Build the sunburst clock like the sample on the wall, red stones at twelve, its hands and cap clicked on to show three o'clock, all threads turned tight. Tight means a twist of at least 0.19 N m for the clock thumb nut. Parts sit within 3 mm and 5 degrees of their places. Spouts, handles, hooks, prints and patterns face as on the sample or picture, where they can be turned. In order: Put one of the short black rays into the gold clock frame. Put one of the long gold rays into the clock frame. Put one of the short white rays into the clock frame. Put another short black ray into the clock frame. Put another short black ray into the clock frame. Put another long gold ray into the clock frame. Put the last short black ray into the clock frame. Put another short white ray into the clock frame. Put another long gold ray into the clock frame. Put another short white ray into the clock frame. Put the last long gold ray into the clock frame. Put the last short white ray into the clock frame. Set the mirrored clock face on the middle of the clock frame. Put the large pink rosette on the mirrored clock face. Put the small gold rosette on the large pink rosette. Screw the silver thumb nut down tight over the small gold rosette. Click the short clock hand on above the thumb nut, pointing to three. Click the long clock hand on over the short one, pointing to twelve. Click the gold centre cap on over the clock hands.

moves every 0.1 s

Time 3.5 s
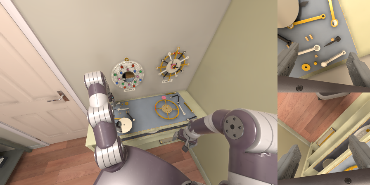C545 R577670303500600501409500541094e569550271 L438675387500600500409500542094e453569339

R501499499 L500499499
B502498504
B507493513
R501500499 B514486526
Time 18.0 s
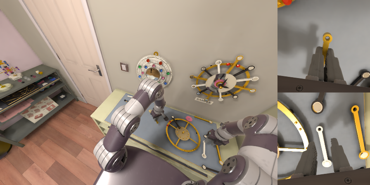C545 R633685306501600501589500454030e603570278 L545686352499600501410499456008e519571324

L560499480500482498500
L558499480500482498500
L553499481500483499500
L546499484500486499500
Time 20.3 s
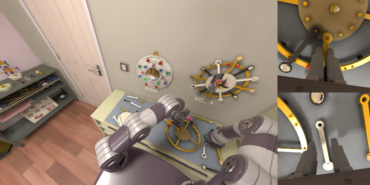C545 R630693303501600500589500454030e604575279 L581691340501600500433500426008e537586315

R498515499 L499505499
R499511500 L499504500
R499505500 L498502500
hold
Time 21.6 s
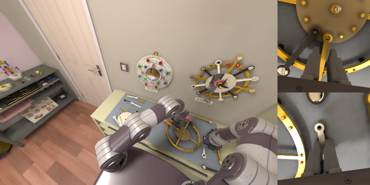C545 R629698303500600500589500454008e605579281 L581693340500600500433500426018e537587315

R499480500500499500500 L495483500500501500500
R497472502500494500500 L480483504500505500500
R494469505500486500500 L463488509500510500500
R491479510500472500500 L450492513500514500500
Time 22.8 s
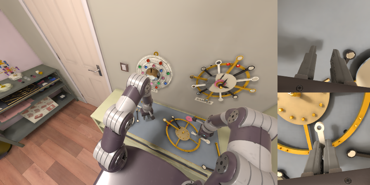C545 R619686319501600501555499584008e595571286 L518685357501600500402501478029e504566329

R491499513500464501500 L450498512500514501500
R493499510500472500500 L462499509500511501500
R495499506500482500500 L475499506500507501500
R497499502501491500500 L487499503501504501500
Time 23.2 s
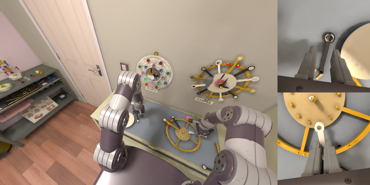C545 R616686323501600500521499598008e593572288 L504685361501600500400501492029e494565332

L495499501
hold
hold
hold
hold
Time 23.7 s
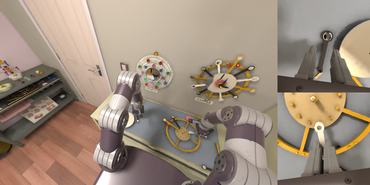C545 R616686323501600501521499598008e593572288 L504685361500600500400500493029e493564332

L500499499
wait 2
L500500499
hold
L500499499
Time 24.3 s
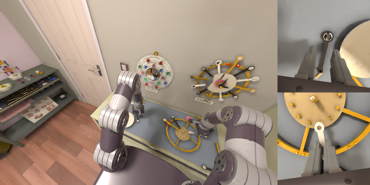C545 R616686323501600501521499598008e593572288 L504685361500600500400500493029e493565332

R500502499499499500500 L499502502
R500506499 L497507507
R500510500 L496512511
R500510500 L496516514500500500500
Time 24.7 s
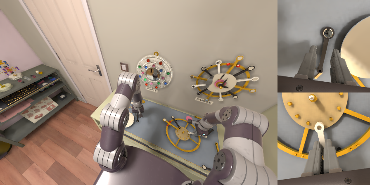C545 R616689323500600500520500598008e594574289 L503689365500600500400500493029e493568335

R500509499 L497518511
R500507499 L498518506
R500506499 L498516502
R500506499 L499513499
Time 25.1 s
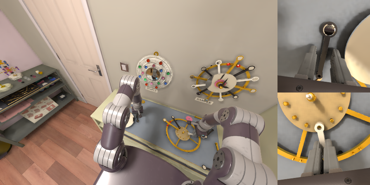C545 R616693323500600500520500598008e594577290 L502697368500600500400500493029e493575340

R500504499 L500508499
L500503499
hold
hold
R499499499500500500510 L499499499500500500470
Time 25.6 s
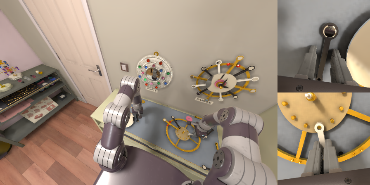C545 R616694323501600500520500598008e595578291 L502698367500600500400500493029e494577341

hold
hold
L500499499
hold
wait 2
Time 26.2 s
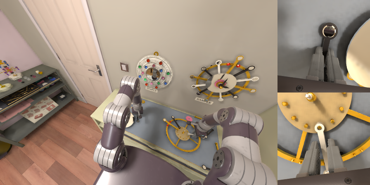C545 R616694323501600500520500598018e595577291 L502698367500600500400500493008e494577341

R500492500 L500490499
R502485500500499500500 L502481498500501500500
R512483500500491500500 L514478489500508500500
R524485500500482500500 L528480479500516500500
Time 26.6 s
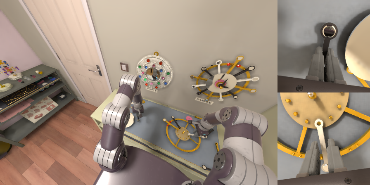C545 R619689323501600500514500599018e595575289 L505692366500600500400500497008e495572337

R537489502500473500500 L543486470500523500500
R544494503500467500511 L552492464499528500500
R543496503500468500500 L555494460499531500500
R537496503500472500500 L555494460499531499500
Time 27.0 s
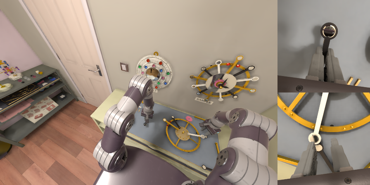C545 R636686325500600500471500596029e603578288 L525688351499600501407499536008e508567327

R527496501500479499500 L554495460499531499500
R517497500500486499500 L554496461499531499500
R508498500500493499500 L555497460499531499500
L554498461499530499500
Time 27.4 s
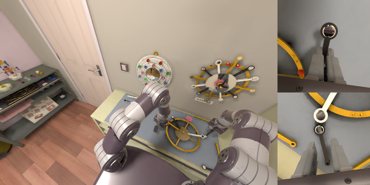C545 R644685325501600500450500586029e607581287 L549686334499600501432499574008e522568314

L550498464499528499500
R498499500500500500500 L545499467499525499500
L534499475499519499500
R499499500 L523499483499513499500
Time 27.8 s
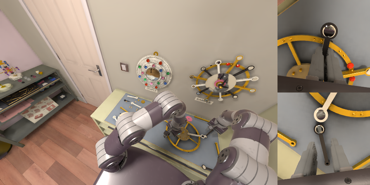C545 R644685326501600500449500586029e607581288 L567686321499600500463499593008e532571304

L512499491500507499500
L503499497500503499500
hold
hold
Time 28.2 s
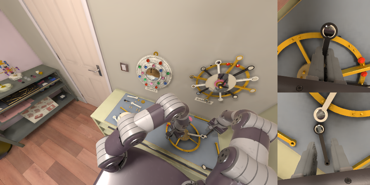C545 R644685326501600500450500586029e607582288 L571686319500600500469500595008e533572303

hold
hold
R503504500 L499504500
R507510501 L499508500500499500500
R509515502501499500500 L499510500
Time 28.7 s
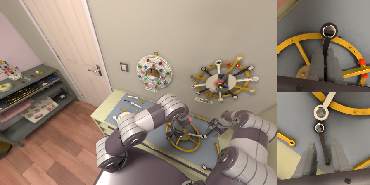C545 R646687326501600500450500586029e609584288 L571688319500600500469500595008e534573303

R509517502 L499510500
R506518501 L499509499
R503517500 L499507499
R500514500500500499500 L499505499
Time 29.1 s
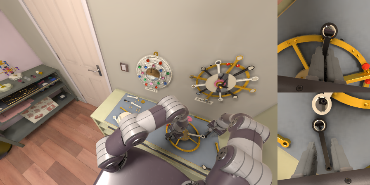C545 R649695327500600501449500586029e611592289 L571692319500600500468500595008e535576304

R499511499 L498505500
R500506500 L499505500
hold
hold
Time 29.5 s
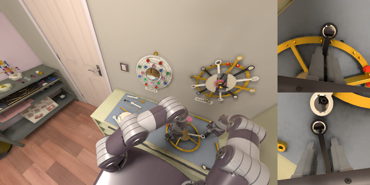C545 R649699326501600500449500586029e612594290 L571693319500600500468500595008e536577304

hold
hold
R499498500500500500470 L499499500500500500510
hold
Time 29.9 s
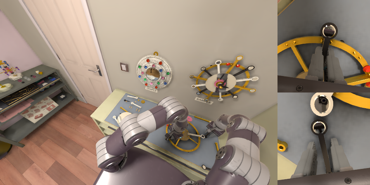C545 R650699327501600500449500586018e612594290 L571693319500600500468500595019e536577304

R498499499
R498499499
hold
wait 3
L498499499
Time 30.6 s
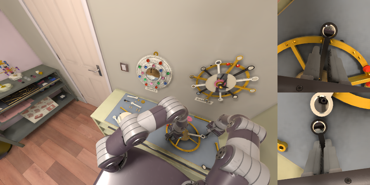C545 R649699327501600500449500586008e612594290 L571693319500600500468500595018e536577304

hold
hold
hold
R499491500 L498490500
R498482499500499500500 L494482502500497499500
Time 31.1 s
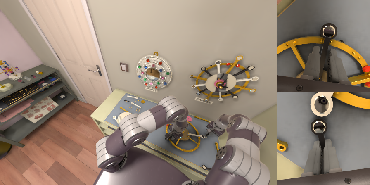C545 R649696327501600501449500586008e611591289 L570691319500600500468500595018e534574304

R494472496500496500500 L481483511500488499500
R487468493500490500500 L465489522500478500500
R472478485500477500500 L454494530500470501500
R458491477499465500500 L447497534500466501500
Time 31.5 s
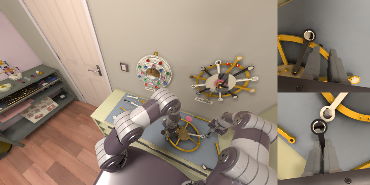C545 R643687323501600501434500575008e607581287 L558687327500600500442501581018e527569310

R451497473499460500500 L444498536501464500500
R450498472499458501500 L443498537501463500500
R450499472499458501500 L444498536500463501500
R451499473500459500500 L444498536500464501500
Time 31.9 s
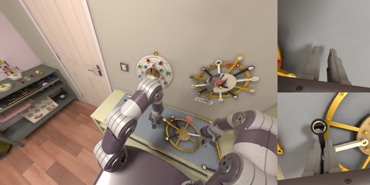C545 R621686311501600501401501516008e595568281 L532686345501600499406501533018e509566324

R455499475500463500500 L444498537501463501500
R461499478499468501500 L443498537501463501500
R470499483499475501500 L444498536501463501500
R480500488499483501500 L445498537501464501500
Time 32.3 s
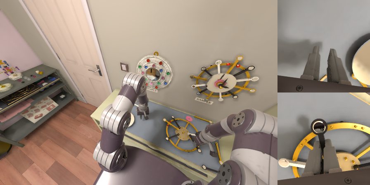C545 R607686303501600501403501476008e590564279 L511685359501600500401501486018e497566331

R490500493500491500500 L445498537500464501500
R496500497500497500500 L445498536500464501500
L448498533501466501500
L454498529501470501500
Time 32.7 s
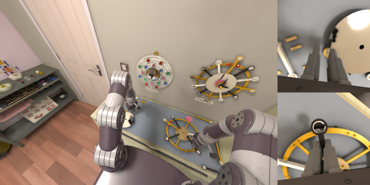C545 R604686301501600501405501468008e589564279 L486685376501600500425501433018e479569339

L465499522500477501500
L476499516500485501500
L488499508501492501500
L496499502501497501500
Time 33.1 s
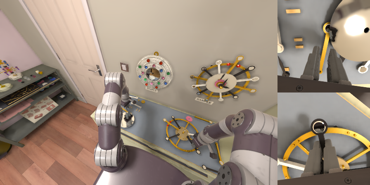C545 R604686301501600501405501468008e589564279 L477685382501600500440501420018e475571341

hold
hold
hold
hold
L501499499
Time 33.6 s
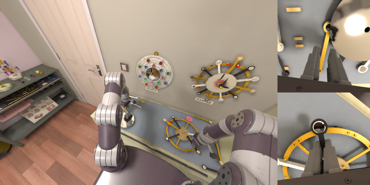C545 R604686301501600501405501468008e589564279 L477685382500600500440500420018e475571341

R501499499 L502499499
hold
hold
hold
R499504500 L495504501500500500511
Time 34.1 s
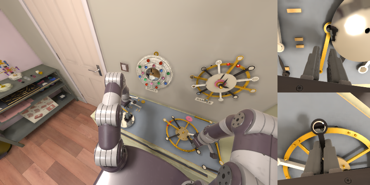C545 R605686301501600501405501468008e589564279 L477685382500600500440500420018e476571341

R499508500500501500500 L490510504500501500500
R500510500 L487515505
R500510499500500500500 L487517506
R500509499 L491518503
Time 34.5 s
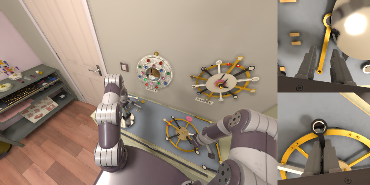C545 R604691301501600500405501469008e590568281 L472692385500600500439500421029e472578345

R500507499 L496518501
R500506499 L499515499501501501500
R500506498 L499511499
R500505499 L500506499
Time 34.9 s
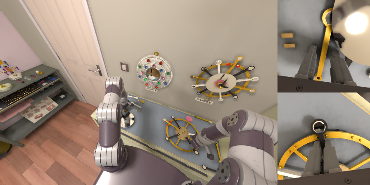C545 R605693302501600501405501469008e591570283 L471698385500600500439500421029e472582347

hold
hold
L500498499
hold
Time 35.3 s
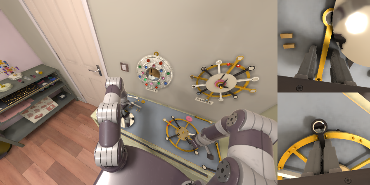C545 R604694302501600500405501469008e591570283 L471698385500600500439500421029e472582347

R500499499500500500510 L500499500500500500470
L500499499
hold
hold
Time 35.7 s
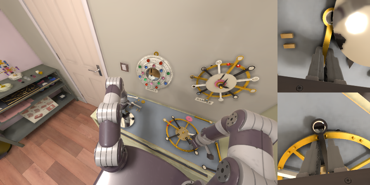C545 R604693302501600500405501469018e591570283 L471698385500600500439500421008e472582347

hold
hold
R500492499 L500495499
R502485497500498500500 L500492500
R509484486500491500500 L501493502
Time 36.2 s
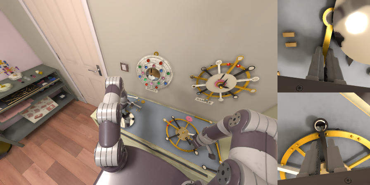C545 R605689300501600500406501466018e590567281 L471696385500600500439500421008e472581347

R518487475500482500500 L503497504
R527491465500474499500 L505499507
R533495458500469499511 L506499510
R535496454500466499500 L505499509
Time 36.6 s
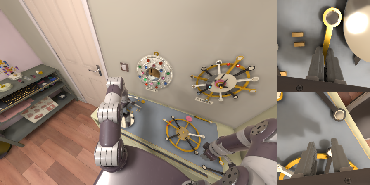C545 R617686285501600501427502432029e597563271 L473696389500600500439500421008e473583348

R535496453500466498500 L504497506
R531497457499469498500 L502490503
R526497463499473498500 L502483499
R520498473499480498500 L510479491500505500500
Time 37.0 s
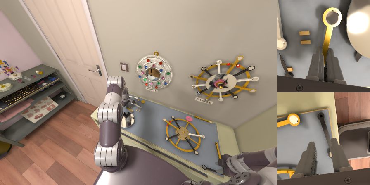C545 R630685268503600502462503407029e604562258 L475691390500600501438500422008e474580347

R515498481499487498500 L521479481500510500500
R508499489499493499500 L535486471500516500500
L545494464499520499500
L549498461499522499500
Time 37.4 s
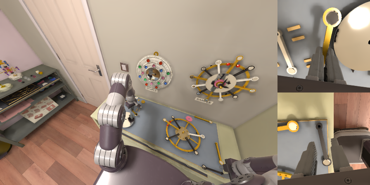C545 R633685265504600501471503404029e606562255 L491687377500600501420500440008e483571341

L549499460499523499500
L550499459499523499500
Re499500500 L550499459500523499500e536492483
L550499459500522499500
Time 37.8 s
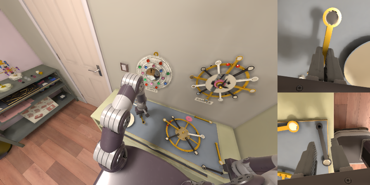C545 R633685265504600501471502404029e606563255 L513687360500600501405500470008e497568333

L550499459499523499500
L550499459499523500500
L550499460499523499500
L549499460499523499500
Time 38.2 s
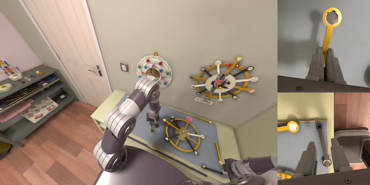C545 R633686265504600501471502404029e605563255 L534687343500600501400499504008e512566322

L549499460499523499500
L550499460499522499500
L550499460499522499500
L550499460499523499500
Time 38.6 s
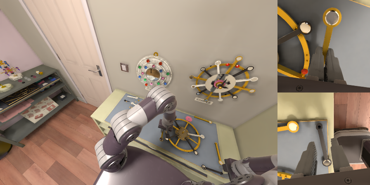C545 R632686265504600501471502404029e605563255 L556687326500600501407499537008e525568310

L550499460499523499500
L545499463499520499500
L539499467499518499500
R499499500 L530499476499514499500
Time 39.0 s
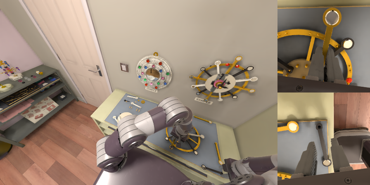C545 R632686265504600501471502404029e605563255 L574686311500600500422500562008e534572299

L520499483500510499500
L511499491500505499500
hold
hold
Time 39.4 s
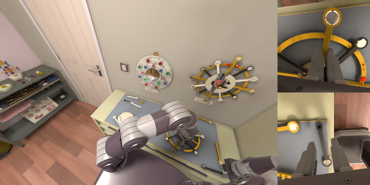C545 R632686265504600501471502404029e605563255 L578686308500600500426500567008e537574296

hold
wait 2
L498499500
R498498500 L497499500
hold
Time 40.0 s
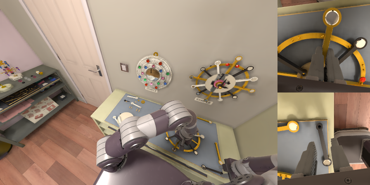C545 R632685265504600501471502404029e605563255 L578686308500600500426500567008e537574296

hold
hold
R496505501 L500504500
R493511504 L500510501
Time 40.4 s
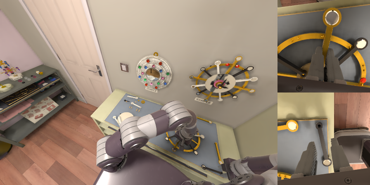C545 R631687266504600501471502404029e605564256 L578688308500600500426500567008e537575296

R492515506 L499512501
R491517506 L499510500
R492518503501499500500 L499508499
R495517501 L499507499
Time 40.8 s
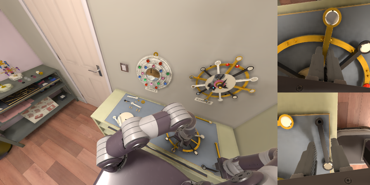C545 R628695268504600502472503404029e608569259 L578693308500600500426500567008e539578297

R497515500500500500500 L499506499
R498511499 L499504500
R499505499 L499502500
hold
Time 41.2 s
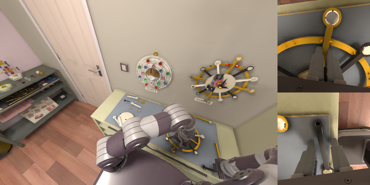C545 R628699268503600502471502404029e611574260 L578694308500600500426500567008e540580297

R499499500
hold
R499499500500500500470 L499500500500500500510
hold
hold
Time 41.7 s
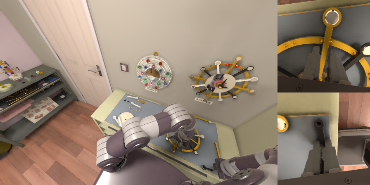C545 R628699268503600502471502404009e611574260 L578694308500600500426500567018e540580297

hold
hold
hold
R499490500 L498490500
R500481502501502500500 L495482501500501500500
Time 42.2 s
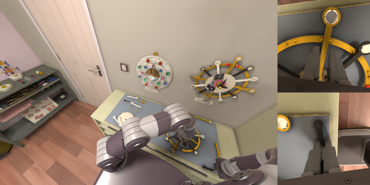C545 R628697268504600502471503404009e610573260 L578692308500600500426500567018e539579297

R498473510501511500500 L481483507500506500500
R496471519500521500500 L466488514500512500500
R493480529500531501500 L453493520500517500500
R492491536501539502500 L445496524500519500523
